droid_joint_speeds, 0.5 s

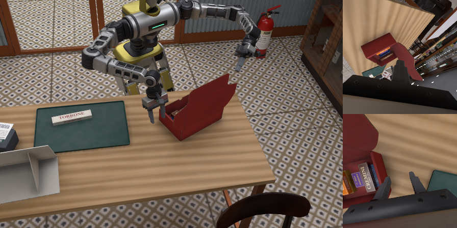R joints 106 52 -107 92 -89 74 39, 530 -280 124, 24 1 -97, 1 -100 0, 50. L joints 80 61 -69 94 117 -54 -91, 542 190 219, 39 -73 -55, 74 -11 67, 0. Torso joints 322. Base. Camera 1503 -979 1377, -55 44 -71, 58 81 5

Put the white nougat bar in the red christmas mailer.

[0.13, 0.75, -0.05, 0.55, -0.28, 0.31, 0.89, 0.38, 0.00, 0.00, 0.00, 0.00, 0.00, 0.00, 0.00, 1.00, 0.000, 0.000, 0.000, 0.000]
